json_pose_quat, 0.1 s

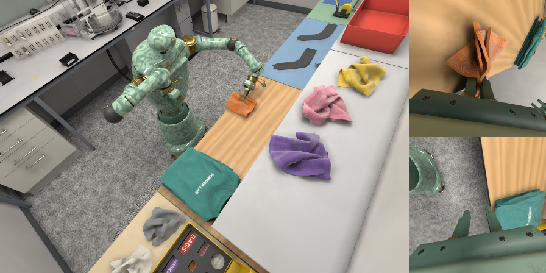R 405 -220 230, 26 0 -97, 97 1 26, 34. L 598 175 40, -2 -74 -67, 1 -67 74, 10. Base. Camera 1062 -687 1054, -41 39 -82, 80 59 -12
{"right": {"position": [0.405, -0.220, 0.230], "rotation": [0.092, 0.699, 0.703, 0.093], "gripper": 0.034}, "left": {"position": [0.598, 0.175, 0.040], "rotation": [0.404, 0.915, -0.001, -0.008], "gripper": 0.010}, "base": [0.000, 0.000, 0.000]}

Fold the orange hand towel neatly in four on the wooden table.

{"left": {"position": [0.596, 0.181, 0.031], "rotation": [0.436, 0.900, -0.001, -0.009], "gripper": 0.000}}
